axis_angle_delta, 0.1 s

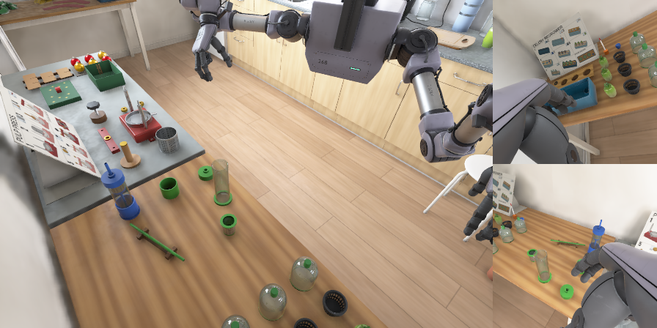R 407 -325 350, -2 48 -88, 96 -23 -15, 80, tips 15 0 125, 25 95 125, 5 95 125, -11 40 66, -27 37 60. L 593 425 296, 0 0 -100, -100 0 0, 96, tips 15 12 123, 26 -105 124, 5 -106 125, -16 -106 122, -40 -102 103. Base. Camera 1115 171 762, -62 -34 -70, -48 87 0

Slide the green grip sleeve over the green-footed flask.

right position: 2.1 1.5 -0.2; rotation: 0.84 0.26 -0.47 19.1; gripper: 8.2; thumb: 0.0 -0.2 0.0; index: 0.0 0.0 0.0; middle: 0.0 0.0 0.0; ring: 0.0 0.0 0.1; little: 0.0 0.0 0.0
left position: 0.0 -0.1 -0.1; rotation: -0.84 0.53 -0.09 0.1
base: 0.0 0.0 0.0
